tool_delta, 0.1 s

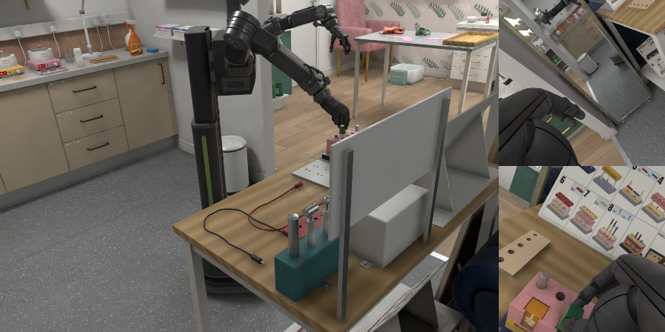R 291 531 1392, 20 97 16, 68 -2 -74, 4, tips 14 28 105, 14 51 106, 6 38 53, -9 36 47, -18 35 43. L 403 405 2060, 0 100 0, -70 0 72, 77, tips 13 5 105, 20 -84 106, 5 -84 106, -8 -34 55, -18 -33 50. Base. Camera 1495, -3 43 90, 100 6 0

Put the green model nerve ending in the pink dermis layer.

R498500507500500500496t501513496i501487496r500500500l500500500 L500500500500500500501t500501500m500500500r500500500l500500500 B500500500
